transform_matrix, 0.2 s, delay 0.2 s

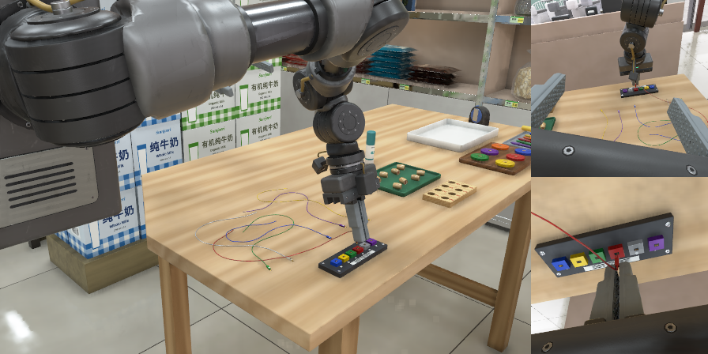R 579 -195 49, 2 -31 -95, 100 6 0, 3. L 620 178 279, 0 -99 -16, -94 6 -34, 110. Camera -103 -704 479, 62 70 -36, 75 -66 0
right matrix: -0.059 0.998 0.019 0.579 0.948 0.062 -0.313 -0.195 -0.313 0.000 -0.950 0.049; gripper: 0.003
left matrix: -0.348 -0.938 -0.002 0.620 -0.146 0.057 -0.988 0.178 0.926 -0.343 -0.157 0.279; gripper: 0.110

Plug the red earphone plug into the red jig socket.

right matrix: -0.059 0.998 0.019 0.579 0.952 0.062 -0.301 -0.199 -0.302 0.000 -0.953 0.047; gripper: 0.000
left matrix: -0.348 -0.937 -0.002 0.620 -0.146 0.056 -0.988 0.179 0.926 -0.344 -0.156 0.279
